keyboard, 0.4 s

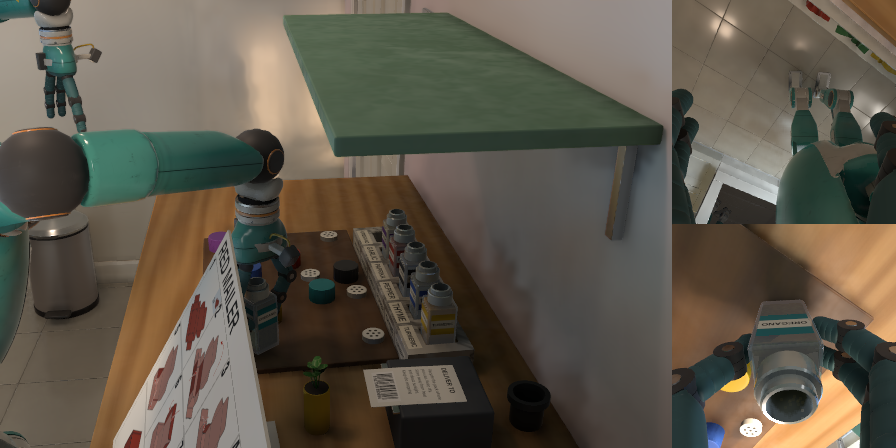R -109 541 939, -2 100 1, -72 -1 -69, 35, tips 0 -26 145, 12 27 147, -12 27 147. L -535 398 1457, 0 100 0, 60 0 -80, 126, tips 0 75 145, 12 -74 147, -12 -74 147. Base. Camera 617, 0 40 92, 100 0 0

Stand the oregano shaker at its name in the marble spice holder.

R> a2 r31 w34 e3 j2 x15 index 0 -1 0 middle 0 -1 0
